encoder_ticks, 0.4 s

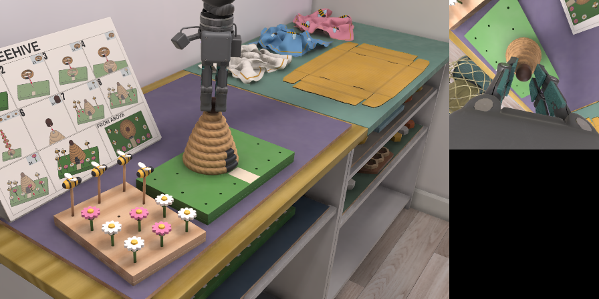R joints 130 44 52 106 -65 -76 -153, 716 -232 944, 0 0 -100, 39 -92 0, 35. Torso joints 495. Camera 350 752 1414, 28 -83 -49, -94 -35 5
3530,2553,2636,3259,1305,1187,304,35,495

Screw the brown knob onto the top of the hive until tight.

3529,2553,2636,3259,1305,1187,304,15,495
